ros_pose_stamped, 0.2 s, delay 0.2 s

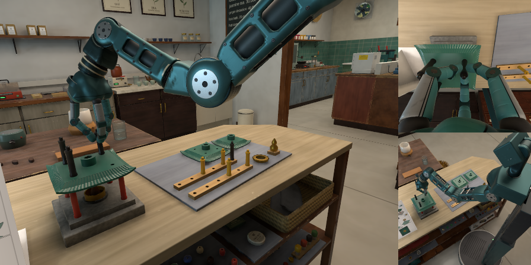R 631 16 181, 0 0 -100, -85 -53 0, 9, tips 0 -14 152, 10 6 152, -11 6 152. Base. Camera 164 429 360, 40 -87 -30, -91 -40 -4
pose: {position: {x: 0.6313, y: 0.0159, z: 0.1813}, orientation: {x: 0.874, y: -0.487, z: 0.000, w: 0.002}}
gripper: {position: 0.0090}
thumb: {thumb_x: 0.0000, thumb_y: -0.0135, thumb_z: 0.1520}
index: {index_x: 0.0104, index_y: 0.0060, index_z: 0.1522}
middle: {middle_x: -0.0111, middle_y: 0.0064, middle_z: 0.1522}
base: {forward: 0.0000, left: 0.0000, turn_left: 0.000}

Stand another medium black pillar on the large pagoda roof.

pose: {position: {x: 0.6314, y: 0.0159, z: 0.1778}, orientation: {x: 0.873, y: -0.487, z: 0.000, w: 0.001}}
gripper: {position: 0.0000}
thumb: {thumb_x: 0.0000, thumb_y: -0.0040, thumb_z: 0.1474}
index: {index_x: -0.0017, index_y: -0.0021, index_z: 0.1451}
middle: {middle_x: 0.0019, middle_y: -0.0026, middle_z: 0.1442}
base: {forward: -0.0002, left: 0.0000, turn_left: 0.000}
